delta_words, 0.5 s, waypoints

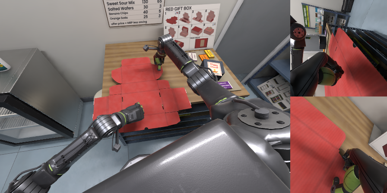R 84 561 612, 5 94 -33, -15 33 93, 28, tips 16 17 106, 16 76 107, 6 44 74, -10 40 66, -22 39 60. L -48 549 275, -7 75 65, -99 4 -15, 0, tips 14 -48 122, 22 -51 126, 4 -48 125, -12 -51 122, -28 -53 110. Base. Head -26 56. Camera 1432, 0 83 56, 100 0 0

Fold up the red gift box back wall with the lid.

R right 0 close 1t500500500i500500500m500499500r500500500l500500500 L left 6 down 19 away 43 tipaway 0t505475485i497519491m500508496r500499500l500500500 B500500500
